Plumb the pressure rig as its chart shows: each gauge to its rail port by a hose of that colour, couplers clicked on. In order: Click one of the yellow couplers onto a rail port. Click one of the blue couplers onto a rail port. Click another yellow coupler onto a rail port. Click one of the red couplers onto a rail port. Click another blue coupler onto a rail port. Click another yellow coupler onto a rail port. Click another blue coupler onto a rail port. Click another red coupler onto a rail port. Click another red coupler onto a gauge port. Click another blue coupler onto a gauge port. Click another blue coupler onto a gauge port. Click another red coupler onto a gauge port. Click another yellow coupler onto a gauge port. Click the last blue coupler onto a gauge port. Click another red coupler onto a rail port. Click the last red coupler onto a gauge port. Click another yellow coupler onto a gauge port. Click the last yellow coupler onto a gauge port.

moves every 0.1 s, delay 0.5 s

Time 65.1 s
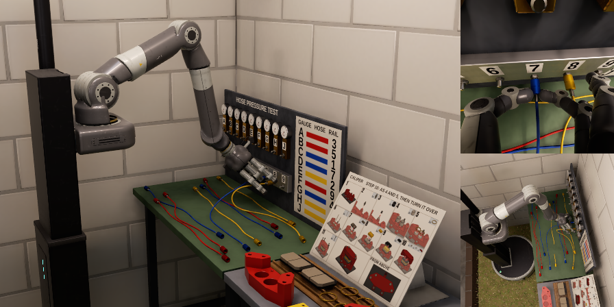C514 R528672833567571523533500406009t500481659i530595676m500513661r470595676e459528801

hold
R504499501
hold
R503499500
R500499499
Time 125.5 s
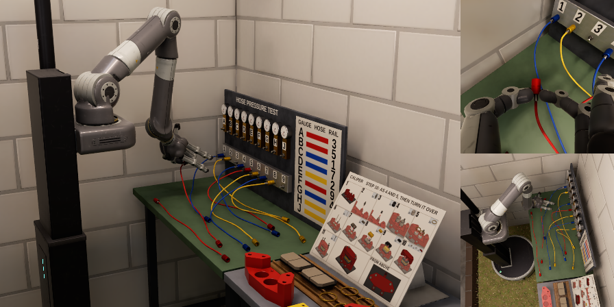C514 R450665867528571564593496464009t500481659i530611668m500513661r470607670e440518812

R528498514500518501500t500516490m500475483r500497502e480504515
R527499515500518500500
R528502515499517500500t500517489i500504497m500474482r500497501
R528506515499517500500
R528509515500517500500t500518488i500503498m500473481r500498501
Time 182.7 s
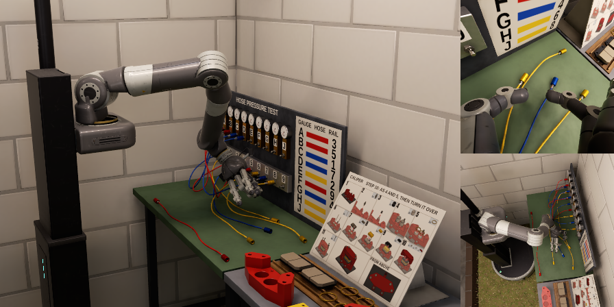C514 R524673783562570464467482407028t500473658i530625657m500525660r470624657e486552741

R513530510502514498500e501534524
R511525508501511499500e500528519
R505514504501506499500e499515510
R501504501e500503501
Re500500499
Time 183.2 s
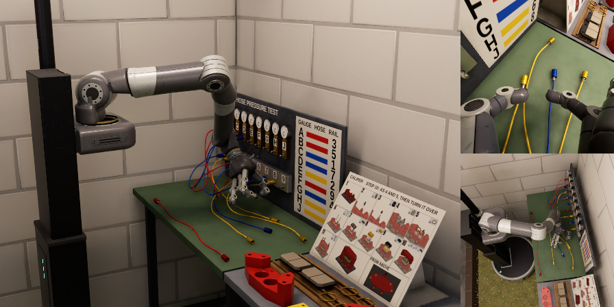C514 R528677787548570448437486424028t500473658i530625657m500525660r470624657e487558754

hold
hold
hold
hold
R504503497500498500500
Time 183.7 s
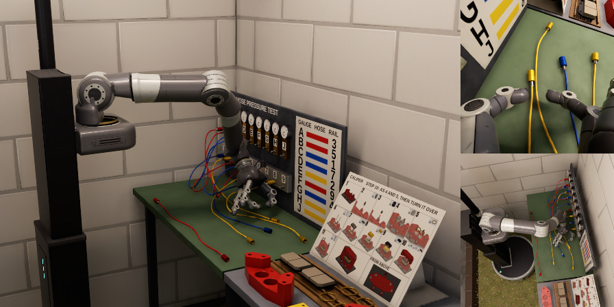C514 R532687791540571441424489436028t500473658i530625657m500525660r470624657e487570762

R508507493499496501500
R511512489499495501500
R514515488499494500500
R512517488499495500500
R508517489499497500500t500504500m500496500e500515494
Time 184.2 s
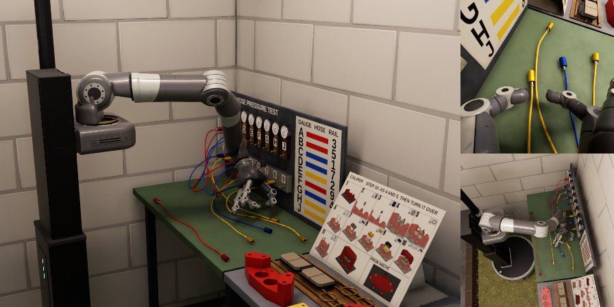C514 R532687790540571442425489435028t500473658i530625657m500525660r470624657e487570762

R506514493t500505500m500495500e499512496
R503510497m500495500e499509500
Rt500503500m500495500
Rt500503500m500495500
R500500500m500495500
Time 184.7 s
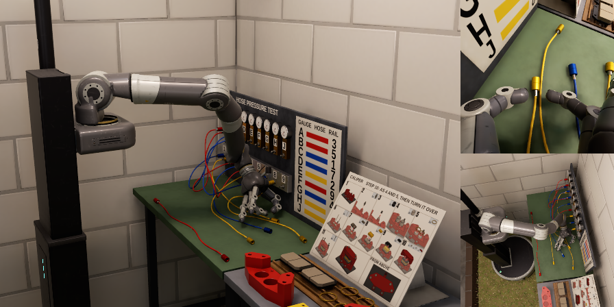C514 R538693786545571446431489428028t500473658i530625657m500525660r470624657e487574758

Rt500503500m500495500
Rt500504500m500495500
Rt500499500m500499500
Rt500503498i500497502m500494497r500498502
Ri500496503r500497503
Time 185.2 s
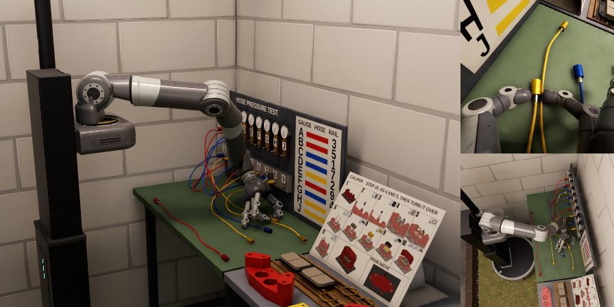C514 R540697784546570445432488428018t500478658i530625657m500519660r470624657e487578757

Ri500495504m500494497
Ri500496503
Ri500497503
R500500500i500498502
R500495500
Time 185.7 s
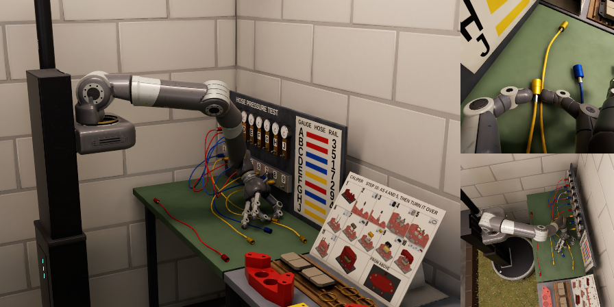C514 R540698784546570445432488428012t500480658i530624657m500515661r470624658e487578757

R500489500
R500477500500498499500
R500466500500496499500t500504498i500498502m500493497r500498501e502471488
R499458501501493500500e500464482
R497455502501490500500t500506498m500492496r500498501e498459481
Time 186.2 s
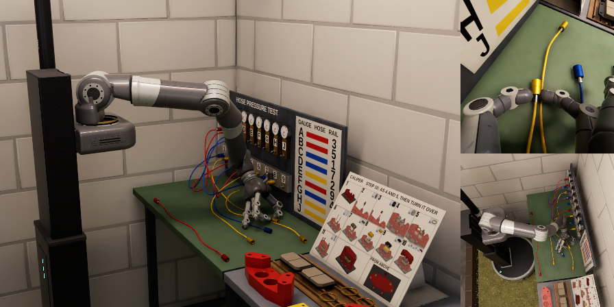C514 R540697784545570445432488428010t500480658i530619662m500514660r470622659e487578757

R493457509501487500500t500506497i500501499m500491495r500495504e496461482
R490461518501485500500e495465488
R485469526501484500500t500507496i500501499m500489494r500495504e495473494
R482475532501484500500e496480499
R480480536501483500500t500508496m500488494r500497502e497486501
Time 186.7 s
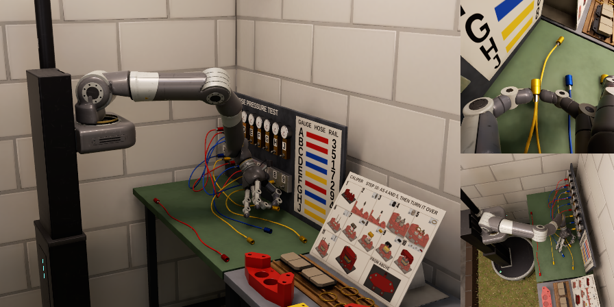C514 R539683785550570449437489423010t500480658i530618663m500513660r470619662e488565752

R479482538501483500500t500509496i500502498m500487493r500497502e497488503
R479484538502483500500e497489504
R479483539502483500500t500510495i500502499m500485492r500497502e497489504
R478483538502483501500e497491503
R479483538502482501500t500510494i500503498m500484491r500497501e497492503
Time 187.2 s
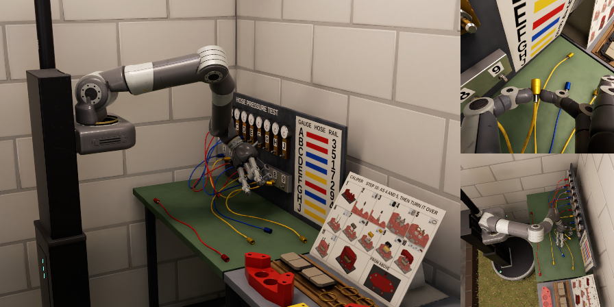C514 R533664794561571466459491409010t500480658i530615665m500513660r470614665e486547746

R479483538502482500500t500511494m500483490r500498501e498493502
R479484538502483500500e498493503
R480483538502483500500t500512493i500498501m500481489r500499501e498495502
R480483539502482501500e499497499
R483485539502483501500t500513492m500480487r500497502e499497502
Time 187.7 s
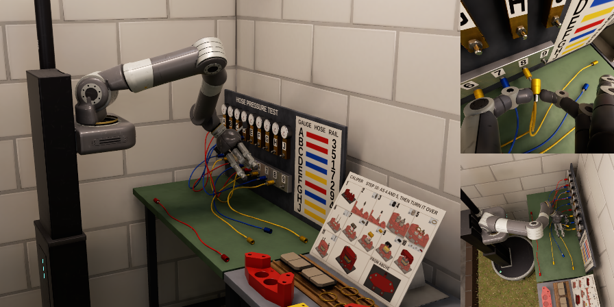C514 R521654816569572489491494401010t500481658i530614666m500514661r470611668e484541748

R488487539502484500500e500500503
R498492538502486500500i500504497m500479487r500497502e502506503
R508497532502489501500t500515492i500504497m500478486e503509502
R513500522502493501500e503509501
R512502513501497500500t500515491m500477485r500498501e503508501
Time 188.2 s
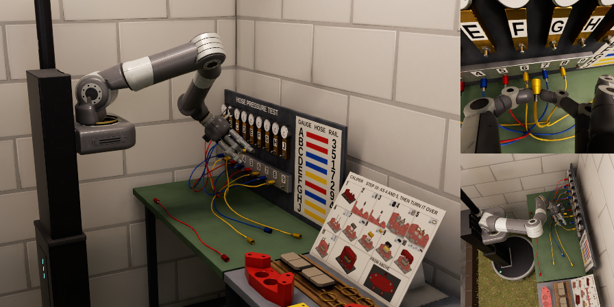C514 R509645838568572515525496403009t500481659i530613667m500514661r470608669e483538750

R507502505t500516490i500503498m500476484r500497501
hold
Rt500517489m500474483r500498501
hold
R501500500i500499500m500473481r500498501
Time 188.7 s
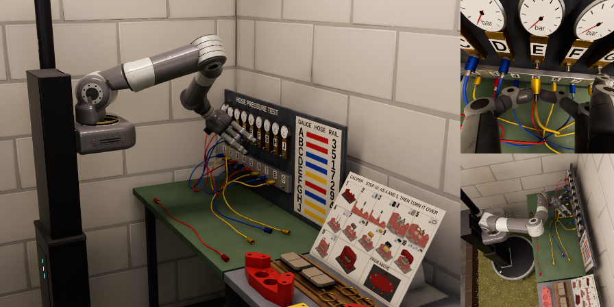C514 R507640859561572534549499413008t500481659i530609670m500513661r470605672e483540753

R502500501500501502500
R502499501499503504500t500518488m500472480r500497501
R502499501498505505500
R502500501498505505500t500519487i500504497m500471479r500498501
R503499500498505505500
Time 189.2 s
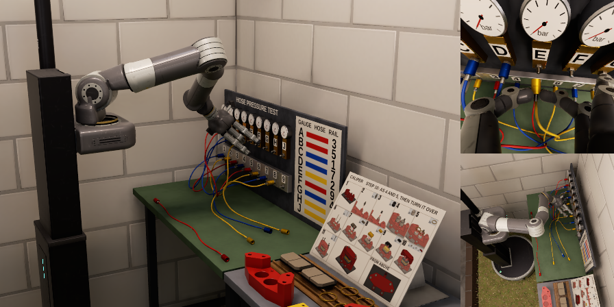C514 R508641860561572534550499413008t500481659i530611668m500513661r470601673e484541753

R503499500498504505500t500520486i500505497m500470478r500498501
R503499502498502504500
R505500503i500504497r500498501
R507500503
R508500503
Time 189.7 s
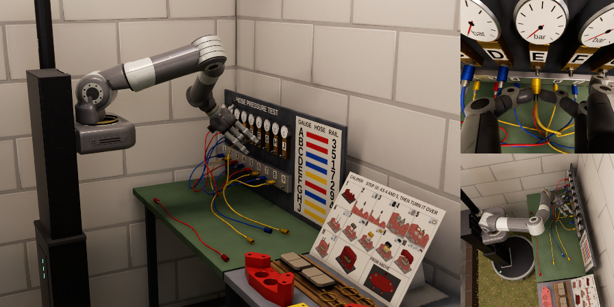C514 R509641861558576529545501411008t500481659i530604673m500513661r470598674e483540755

R509499503i500497502r500499501
R511499504i500495503e502507500
R514499505e502507501
R517499506
R516499506
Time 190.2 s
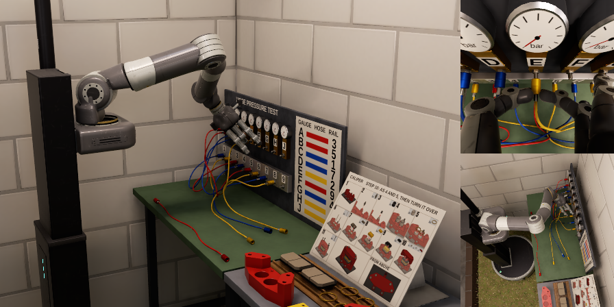C514 R512641862554580525541501409008t500481659i530607671m500513661r470596675e483539758

Ri500498501
R509500503
R505501501
R504501501
hold
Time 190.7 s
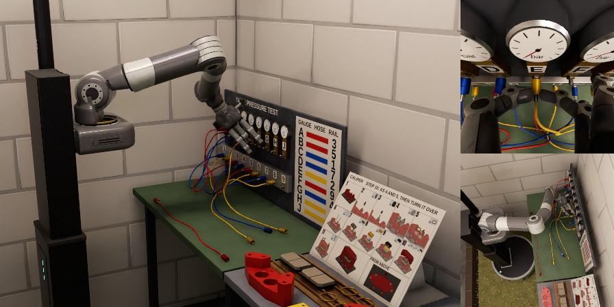C514 R514640863554581525542501409009t500482658i530603673m500514660r470595676e483541758

R505501501
hold
hold
R501501499
R498501497t500516490i500499500m500474484
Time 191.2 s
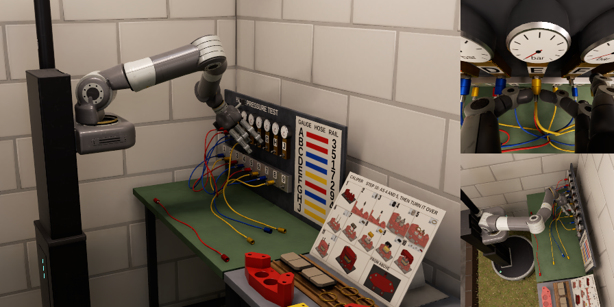C514 R514640863554580525542501409009t500482659i530601674m500514660r470595676e483540758

Rt500506497m500489495
R499501498t500499500i500501500m500501500
Rt500498499i500501500m500502499
R499500499t500497499m500504499
R498497498t500495500m500506500
R495493497500501499500t500492500i500510493m500511500r500513493
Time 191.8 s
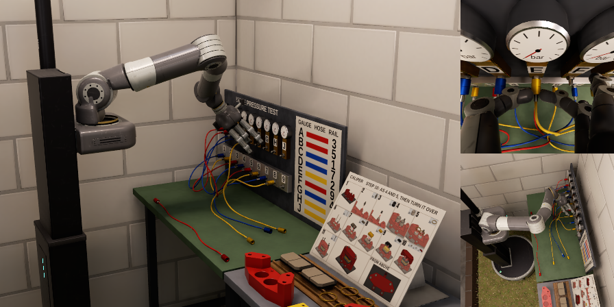C514 R514640863554580525541500409008t500481659i530600674m500513661r470595676e483539758

R488489494500502499500t500494500i500517489m500509500r500517491e497491498
R481486490500504500500i500518488r500521487e495485497
R479490481499508499500i500513490m500502500r500516489e493481499
R480498473498512499500i500507494r500512490
R488509467498515499500i500506495r500509493
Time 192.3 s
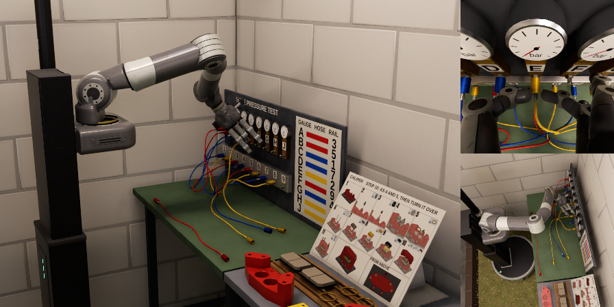C514 R513639862555580525541500409016t500478659i530601674m500517660r470595676e482539758

R499517462498516499500e498496504
R506523458497517499500t500501500e501503502
R509526457497517499500e502506503
R510526459497516498500e503508503
R510526459497516498500e504510502
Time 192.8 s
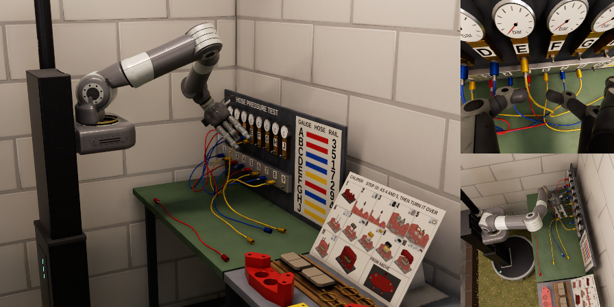C514 R504636851559579516527499404029t500473658i530621660m500525660r470620661e479531757

R511526459497517499500e505511501
R511526459497517499500e505512501
R511526459497516499500e505513500
R510526459497516499500e505514499
R511525459498516498500e505515498
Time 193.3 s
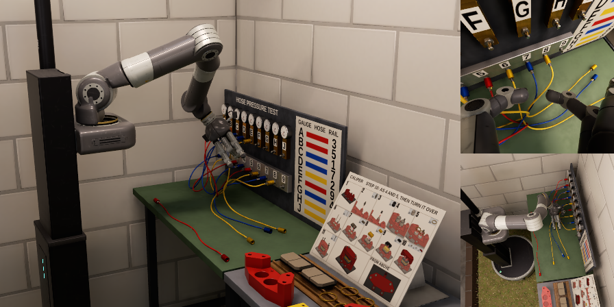C514 R508647830563578496499495400028t500473658i530625657m500525660r470624657e480532758

R510526459498516499500e506519495
R511525459497516499500e506519495
R511525458497516499500e505518496
R511526458498516499500e505520494
R511526459498516499500e505522492
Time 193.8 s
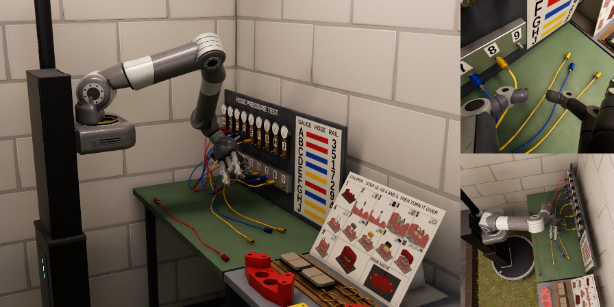C514 R515664804559576471465491407028t500473658i530625657m500525660r470624657e482539757

R511524461498516499500e504521493
R510522463498514499500e503519492
R508517471498511499500e502515493
R505511481499507499500e502513496
R502505491
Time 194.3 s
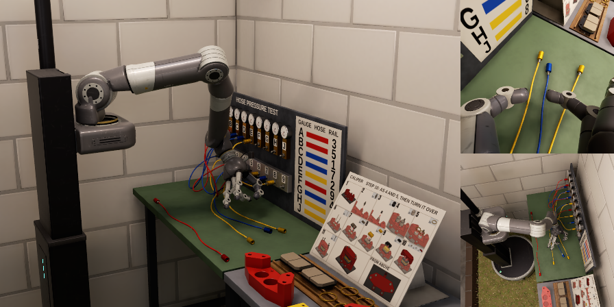C514 R521677783549573452440489421028t500473658i530625657m500525660r470624657e486549754

R500502498500501500500
hold
hold
R504505497
R507511493
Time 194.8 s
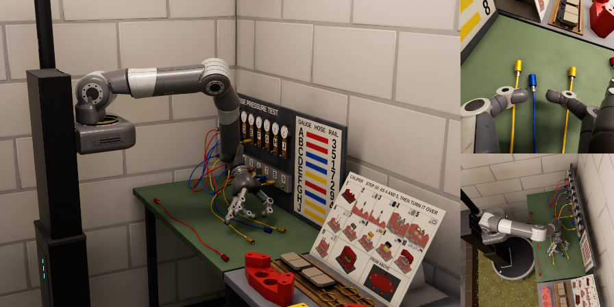C514 R527687765538570440423488438028t500473658i530625657m500525660r470624657e487559750

R509517490
R509519490t500504500m500495500
R506515493t500505500e502515494
R503510497m500495500
R501505499t500504500m500495500
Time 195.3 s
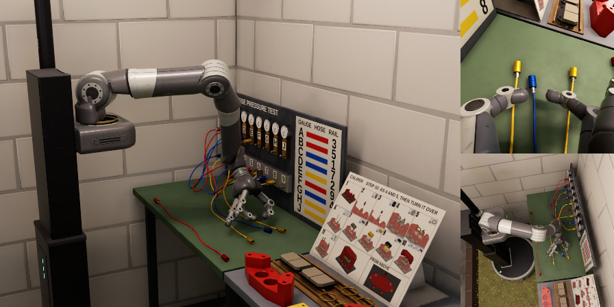C514 R527689764537570439422488439028t500473658i530625657m500525660r470624657e488560750

Rt500503500m500495500
Rt500503500m500495500
R499501499t500504500m500495500
Rt500504500m500495500
Rt500505500m500499500
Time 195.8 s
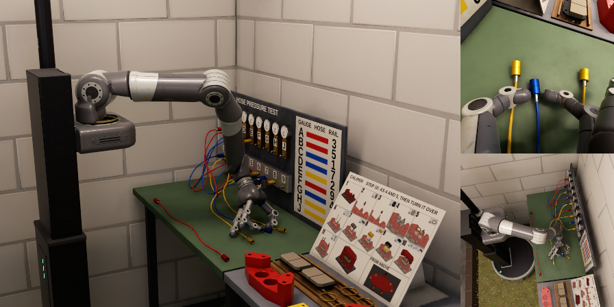C514 R531697760537570439422488439019t500478658i530624657m500520660r470624657e488568748

Rt500503498i500499501m500494497r500499501
Rt500503497i500498502m500493496r500498502
Rt500503497i500497502r500497502
R499496499i500497502r500497502
R498490499500499500500
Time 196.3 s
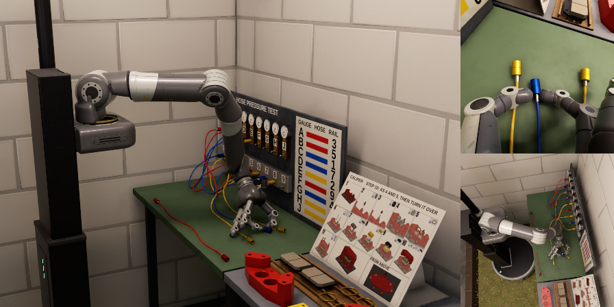C514 R532697761537570439422489438011t500481659i530624657m500514661r470624657e488568748

R493480496500497500500t500504498i500496503m500493497r500496503
R486474494500495500500
R480472495501491499500t500505497i500495504m500492496r500495504e496469487
R477473499501487499500e494469484
R479474506501485500500t500506497i500497503m500490495r500497503e493470489
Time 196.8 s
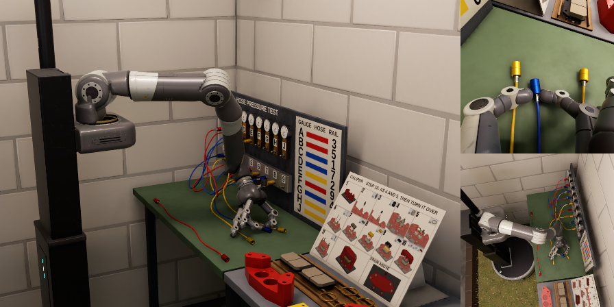C514 R531696760537570439422488438010t500481658i530621660m500514660r470621660e488567748

R484474514501484500500e493472494
R489474521501483500500t500507496i500497502m500489494r500497502e493475496
R493475525501483500500t500508496i500499500m500488494r500499500e493477497
R494475527501484500500e493478497
R495474528502483500500t500509495i500498501m500487493r500498501
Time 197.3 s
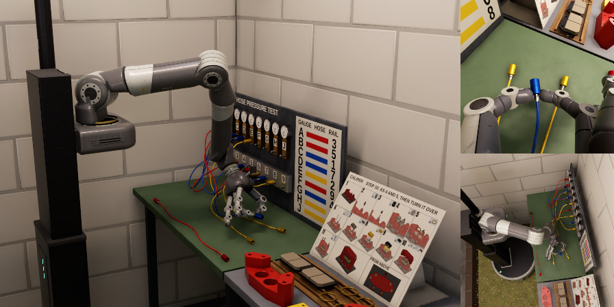C514 R522682759548571448434490425010t500481658i530616664m500513660r470616664e486552742

R496474528502483499500
R495474527502483499500i500496503m500485492r500496503
R495474527502483500500t500510494m500485491e489478491
R496474528502483500500e489480489
R496475528502483500500t500511493i500498501m500483490r500498502e488480490
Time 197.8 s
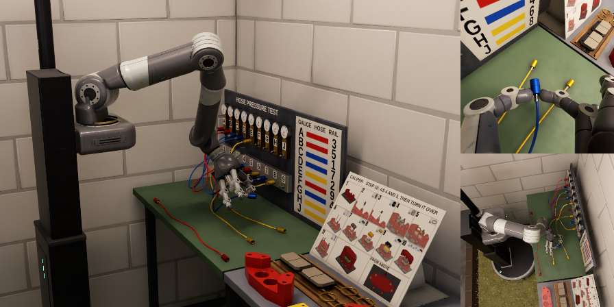C514 R517667772562572469462492408009t500481659i530614665m500513660r470614665e482538739

R497475528502483500500e486479490
R498475530502483500500t500512493i500497502m500482489r500497502e486480492
R500476533502483500500r500499500e488482494
R504480536502485500500t500513492i500497502m500481488e492488500
R509485539502488500500m500480488r500499500e497495506
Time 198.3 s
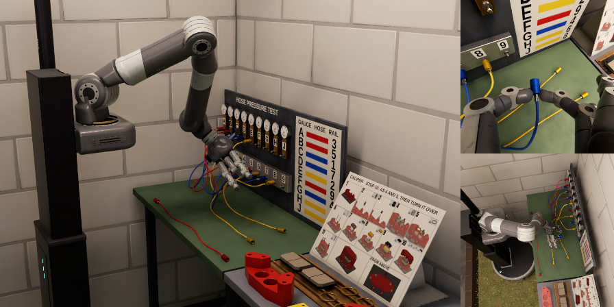C514 R514654787569572491491496401009t500481659i530610668m500513660r470610668e477525735

R513492540502492500500t500514492i500498501m500479487r500497502e503502513
R516497539501495500500e508508518
R518501536t500515491i500498501m500478486r500496502e510512521
R517504533e510513521
R513503525t500516490i500497502m500477485r500497501
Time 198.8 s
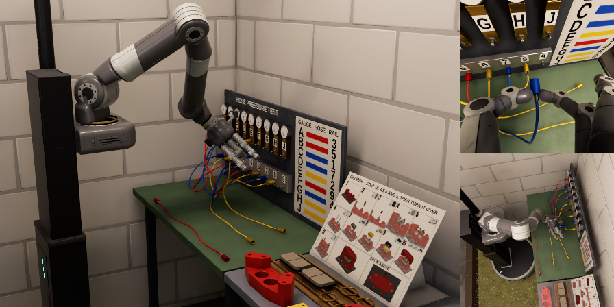C514 R513641805568572514522498403009t500481659i530607670m500513660r470608670e470515733

R508502516
R504500507i500497502m500476484r500498501
R501499502t500517489m500475483
hold
Rt500518488i500498501m500474482r500498501
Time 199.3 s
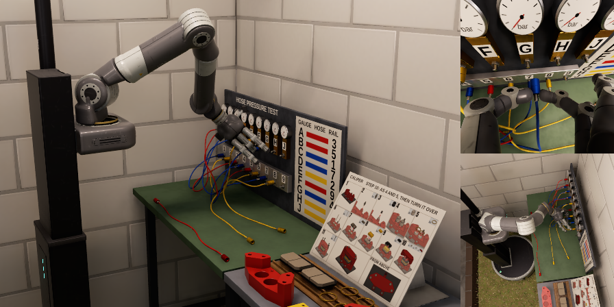C514 R521640828566572521530499405009t500481659i530604672m500513660r470603672e474519744

R500500500
R503500499500498500500i500497501m500473481r500497502
R506500499500496501500t500519487r500497502
R507500500500496502500i500497501m500472480r500497502
R507499502
R507499504
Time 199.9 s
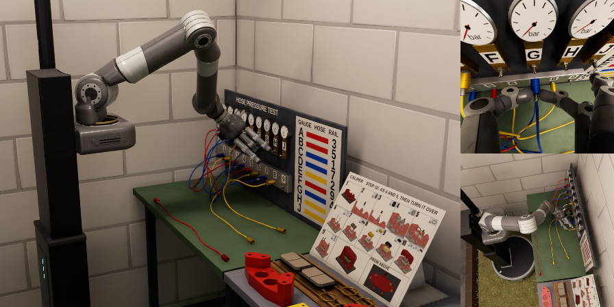C514 R523640831567572521530500405009t500481659i530601674m500513660r470601673e475521747

R507500504t500520486i500498501m500471479r500498501
R508500503
R510499504
R512499505e503506501
R514499506
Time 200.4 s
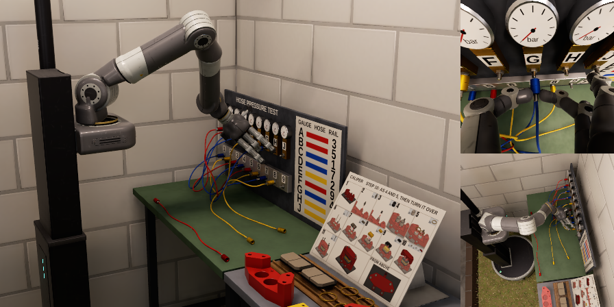C514 R526640831564573524535500406009t500481659i530597675m500513660r470597675e475521745

R513499505
hold
R507499503
R504499501
R503499501
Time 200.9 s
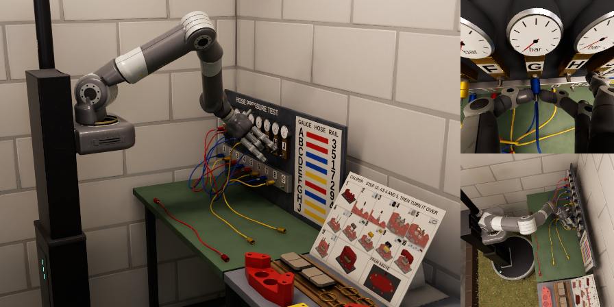C514 R529640833564573524535500406009t500481659i530595676m500513660r470595676e476522746

hold
hold
R500499499
R497499498t500515491m500477485
Rt500505497m500491496
